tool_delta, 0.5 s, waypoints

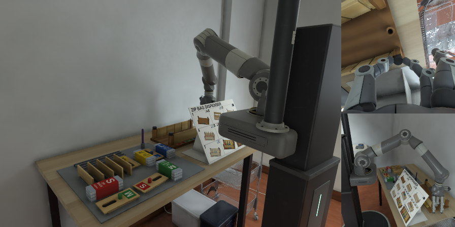R 256 389 1410, 0 100 0, 93 0 37, 22, tips 0 -24 176, 30 94 177, 0 21 179, -30 102 174. Base. Camera 493, 0 24 97, 100 -2 0

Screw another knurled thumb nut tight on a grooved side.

R499499500500499439511t500494500i500500500m500506501r500500501 B500500500
